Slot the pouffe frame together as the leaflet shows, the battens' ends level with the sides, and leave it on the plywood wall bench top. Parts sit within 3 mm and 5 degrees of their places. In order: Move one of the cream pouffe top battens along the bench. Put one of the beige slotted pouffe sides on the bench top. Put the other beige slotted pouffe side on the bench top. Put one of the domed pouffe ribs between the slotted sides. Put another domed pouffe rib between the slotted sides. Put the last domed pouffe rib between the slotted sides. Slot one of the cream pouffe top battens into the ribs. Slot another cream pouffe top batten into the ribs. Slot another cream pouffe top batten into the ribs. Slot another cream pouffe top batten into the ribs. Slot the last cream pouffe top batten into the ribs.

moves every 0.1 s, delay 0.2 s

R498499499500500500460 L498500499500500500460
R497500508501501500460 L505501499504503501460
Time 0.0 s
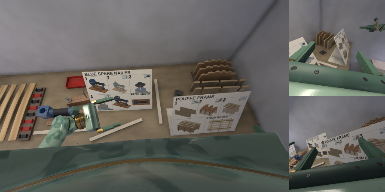C562 R605641284457507590588526540110e585590191 L468638306594506533532511406110e405607219 E496562

R497496524502503499460 L515499500510508504460
R497492541503505499467 L525498502517513506460
R495488552503507500500 L531497502523517508467
R492484558502509504500 L532497501525519509500
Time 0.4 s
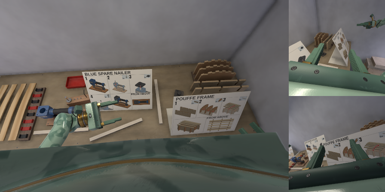C562 R605640294460505592590524537036e584594195 L474637306597507524521525406038e407608224 E496562

R488481559500511508500 L530497499526520509500
R483480555497511512500 L527498498526521509500
R477481551495511516500 L524499498527521509500
R473483546493509518500 L520500498526520508500
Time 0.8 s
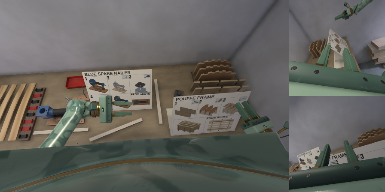C562 R601632319474501596591534524036e579601204 L488636306599515499490560421034e411609236 E496562

R469486542490508518500 L518502498526521508500e526497540
R467488537487506516500 L515503499526521508500
R466489533486504513500 L512503499525521507500
R465490530486501508500 L508504500525522507500
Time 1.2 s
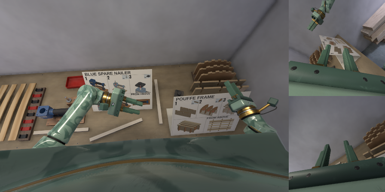C562 R590626338484509598581558508036e584602210 L497636306593531479463582456034e416608248 E496562

R466490527486499503500e579454567 L505505502525522507500
R472490524485498496500e565448574 L502505504524522507500
R478489521485497489500 L499505505524523508500
R485487518486496484500 L496506507524524508500
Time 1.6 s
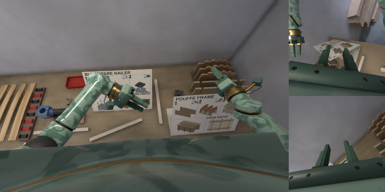C562 R576621350483527595577564496036e611586232 L500637307580550466447585502034e419605258 E496562

R491485514486495480500 L493505509523524508500
R497484509486494477500 L491504511522524509500
R500483503486494476500 L488504513522524509500
R500485496486494477500 L486503516521524510500
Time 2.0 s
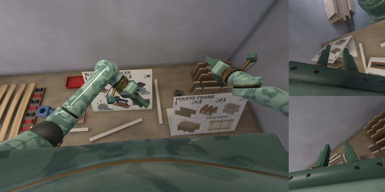C562 R573615357489549587592538491036e621569254 L499640312559571462447569549034e422600268 E496562

R499487489485493478500 L483502518520525510500e528481530
R498491486486494482500 L481499521519526511500
R497495485489496487500 L479498523519526512500
R496499489493498493500 L477495526518525514500
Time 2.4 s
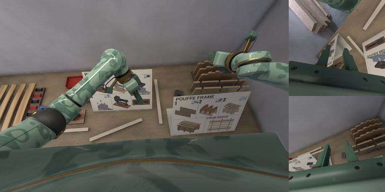C562 R575609355500567575600507495036e622561262 L492640320534589469464543583034e424595276 E496562

R496501494497499497500 L475492528517525515500
L473488531516525515500
L472485532516525516500
L471481534515525518500
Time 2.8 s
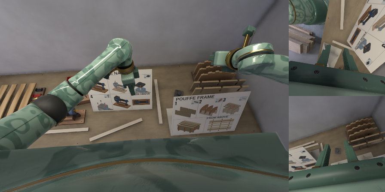C562 R574608352503571571600500496036e622560263 L483637333505599486493515599034e425588284 E496562

L470477535514525520500
L469472536513523521500
L469468537512522522500
L470464536511521523500
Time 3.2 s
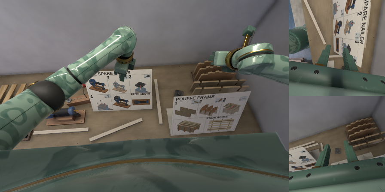C562 R574608352503571571600500496036e622560263 L471628349476597510528497596034e425580290 E496562

L471460534510520523500
L475463527508516520500
L482472518505511515500
L489484509503506509500
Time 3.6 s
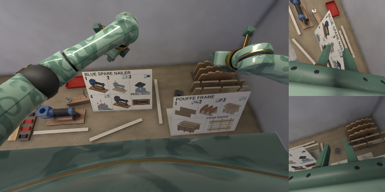C562 R574608352503571571600500496036e622560263 L460612364453582533555498584034e424572296 E496562

L494494502502502504500
hold
hold
L499501495
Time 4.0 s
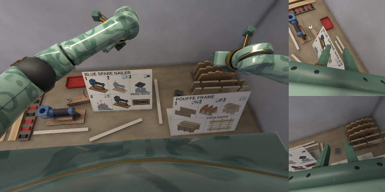C562 R574608352503571571600500496036e622560263 L457608368448576538560500580034e424569297 E496562

hold
R496501497
R495501496
R494501496
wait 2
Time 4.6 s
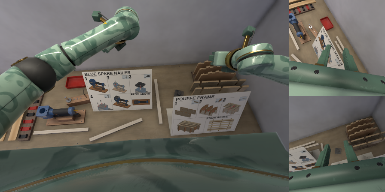C562 R574608352503570571600500496036e622561263 L458608368448576538559500580034e424569297 E496562

hold
L485508500
L470516503499500499500
L454521504498500497500
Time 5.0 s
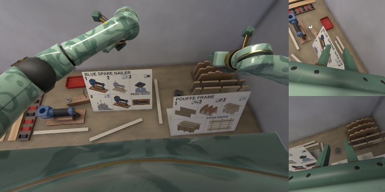C562 R574608352503571571600500496036e621561263 L456609369448576538559500580034e423569297 E496562

L446520501497500494500
L444511489494500490500
L448501475491499487500
L460491462490495485500
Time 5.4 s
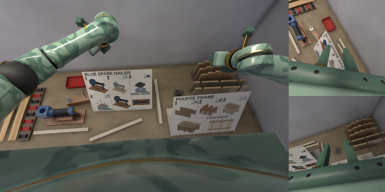C562 R574608352503571571600500496036e622561263 L436616369454582534559500580034e407570292 E496562

L475486454491489484500e480492494
L489489454493484488500
L498496457495480492500
L505507461497479496500
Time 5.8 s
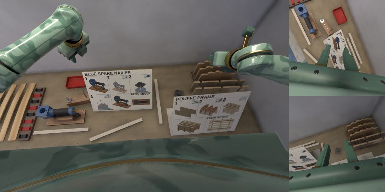C562 R574608352503570571600500496036e622561263 L425611353468593519548499588034e389568283 E496562

L507516461498478499500
L508524459499478501500
L509531458500478503500
L510539456500478505500
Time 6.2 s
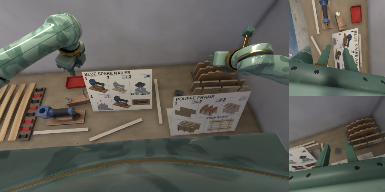C562 R574608352503571571600500496036e622561263 L428616336467594507519499598034e385567280 E496562

L511545455500478506500
L510547456499480506500e531519511
L509548457499481506500e534523509
L508547459498482506500e536523508
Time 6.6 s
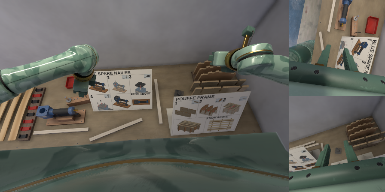C562 R574608352503571571600500496036e622561263 L433633318459591496488499599034e388573279 E496562

L507544462498484506500
L506535470498488505500
L504526479499491503500
L501514489
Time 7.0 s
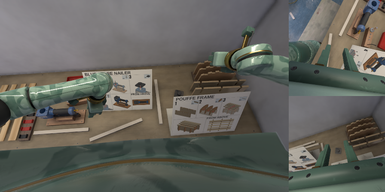C562 R574608352503571571600500496036e622561263 L437650303453587483466500594034e395582277 E496562

L499506495500499500500
hold
hold
hold
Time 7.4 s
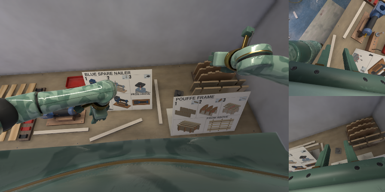C562 R574608352503571571600500496036e622561263 L437653301453586481462500592034e397584276 E496562

hold
L497502498
L496503498
L496504498
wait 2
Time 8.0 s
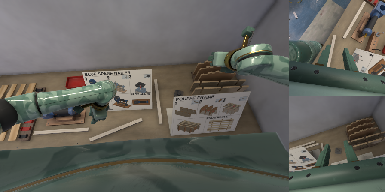C562 R574608352503571571600500496036e622561263 L437654301453586481462500592034e396584276 E496562

hold
R497503498 L498504499
R496509497e503504497 L498509499e518501519
R496516497e503511497 L498516498e518504523
R496522498e503516497 L498522498e518509523
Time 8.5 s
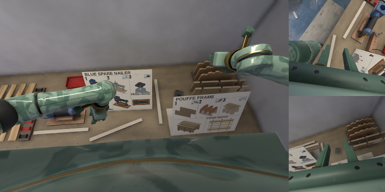C562 R574609352503570571600500496036e621561263 L437654301453586481462500592034e396583277 E496562

R497526499e502517498 L498527499e520514520
R497527497e503518497 L498527499e521516518
R497524497e503517497 L498524499e520516517
R497521497e503516498 L498522499e519516516
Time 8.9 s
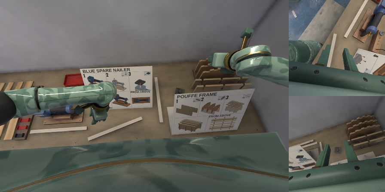C562 R574610352503571571600500496036e621562263 L437655300452586481462500593034e397579280 E496562

R497521498e503516498 L498522499e518517515
R497522498e503516498 L498524499e519518515
R497523498e503516498 L498523499e519517515
R497522498e503516498 L499522499e519517515
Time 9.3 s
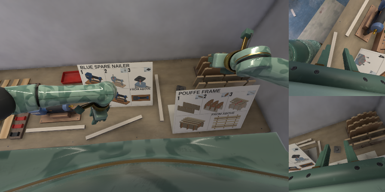C562 R574610352503571571600500496036e622561263 L437656300452586481462500593034e397577282 E496562

R497521498e503516498 L499522498e518517515
R497521497e503516498 L498522499e518516515
R497521497e503516498 L498521499e518515516
R497517498e504514499 L498517499e517512517
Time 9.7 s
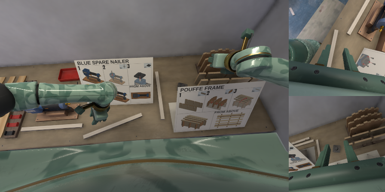C562 R574610351503571571600500496036e622561263 L437655300453586481462500593034e398575284 E496562

R497510498e503508499 L498511498e517506516
L498504499e517500514
Le518498511
hold
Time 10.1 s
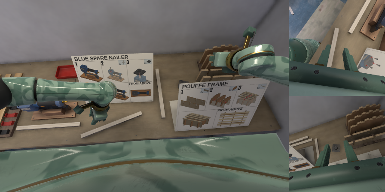C562 R574608351503571571600500496036e623560262 L437653300453586481462500593034e398572287 E496562

hold
hold
L502515500
L508530502500500501500
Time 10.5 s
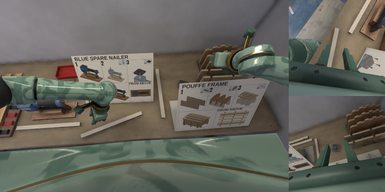C562 R574608351503571571600500496036e623560262 L437654300453586481462500593034e398572287 E496562

L513541503499500501500
R497501498 L515546503499500501500
L515549503500500501500
L514548502500501501500
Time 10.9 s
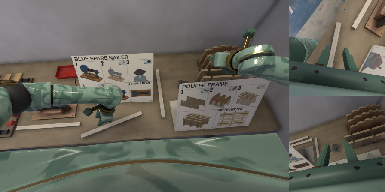C562 R574608351503571571600500496036e622560262 L442669301451585479462501592034e410581286 E496562

L508542501
L503535499
L499526498
L498519498
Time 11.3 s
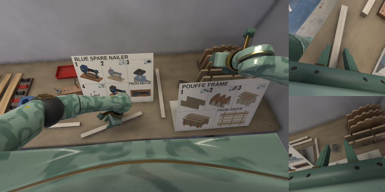C562 R574608351503571571600500496036e622560263 L447686302450584478462501592034e426591281 E496562

L498510499
hold
hold
hold
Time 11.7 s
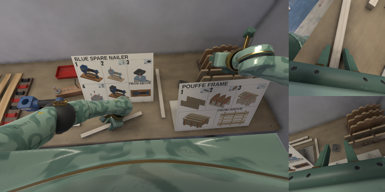C562 R574608351503571571600500496036e622560263 L447692302450584479462501593034e432594279 E496562

hold
hold
hold
L499499498
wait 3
L498499498501500500467
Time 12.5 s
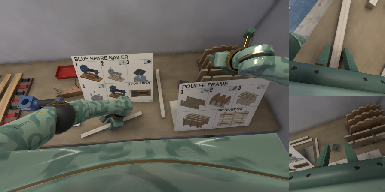C562 R574608351503571571600500496036e622560263 L447692302450584479462501593034e432594279 E496562

hold
hold
hold
hold
hold
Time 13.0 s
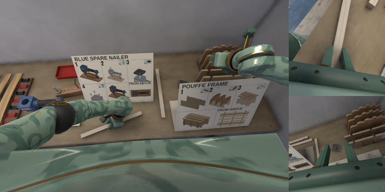C562 R574608351503571571600500496036e622560263 L447692302450584479462500592021e431594279 E496562

L499491498
L499483499
L496477499
L491477498499500501500
L474482496499502501500
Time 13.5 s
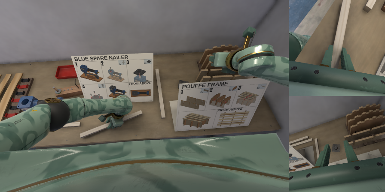C562 R574608351503571571600500496036e622560262 L447686302450584480462500593021e425591281 E496562

L456490493500504500500e474488505
L442494490500506499500
L437496487500508499500
L436498485500509500500
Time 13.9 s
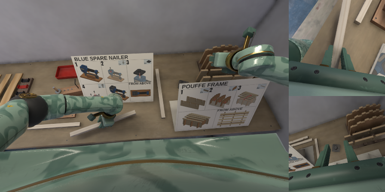C562 R574608351503571571600500496036e622561262 L432680300449585483468500595021e407586281 E496562

L437499485500509500500
L437500486500508500500
L437501486500507501500
L437503487500505501500
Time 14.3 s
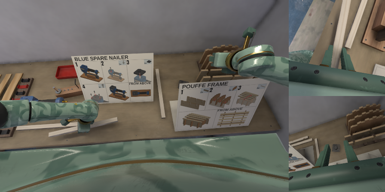C562 R574608351503571571600500496036e622561263 L406679295448585489480500598021e388580272 E496562

L437505488500504500500
L437507489500504500500e484488490
L437508490500503500500e487490492
L439508491501502500500e490493493
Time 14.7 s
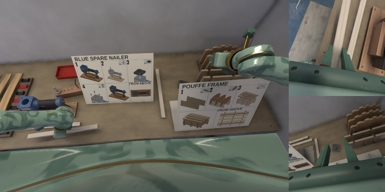C562 R574608351503571571600500496036e623561263 L380680290447584493487501599021e376574263 E496562

L444509491501502500500
L455508493
L468507495500501500500
L483504498
